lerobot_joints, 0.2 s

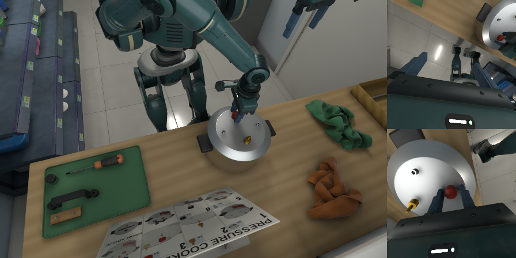R joints 131 -8 -138 91 -35 51 171, 423 27 986, -1 -1 -100, -93 37 0, 38. L joints 151 56 -119 109 -53 102 -131, 353 267 1209, 0 0 -100, 0 -100 0, 110. Torso joints 408. Base. Camera 677 -347 1552, -41 31 -86, 51 86 7
{"right_j1.pos": 130.8, "right_j2.pos": -7.7, "right_j3.pos": -137.5, "right_j4.pos": 91.5, "right_j5.pos": -35.1, "right_j6.pos": 51.2, "right_j7.pos": 170.7, "right_grip.pos": 35, "left_j1.pos": 150.8, "left_j2.pos": 55.9, "left_j3.pos": -119.0, "left_j4.pos": 109.4, "left_j5.pos": -52.6, "left_j6.pos": 102.1, "left_j7.pos": -130.9, "left_grip.pos": 100, "t1.pos": 407.6, "forward.pos": 0.0, "left.pos": 0.0, "turn_left.pos": 0.0}

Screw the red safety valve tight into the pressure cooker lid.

{"right_j1.pos": 128.6, "right_j2.pos": -5.3, "right_j3.pos": -134.6, "right_j4.pos": 91.5, "right_j5.pos": -40.0, "right_j6.pos": 53.2, "right_j7.pos": 156.4, "right_grip.pos": 35, "left_j1.pos": 150.7, "left_j2.pos": 55.8, "left_j3.pos": -119.0, "left_j4.pos": 109.4, "left_j5.pos": -52.6, "left_j6.pos": 102.1, "left_j7.pos": -131.0, "left_grip.pos": 100, "t1.pos": 407.6, "forward.pos": 0.1, "left.pos": 0.1, "turn_left.pos": 0.0}
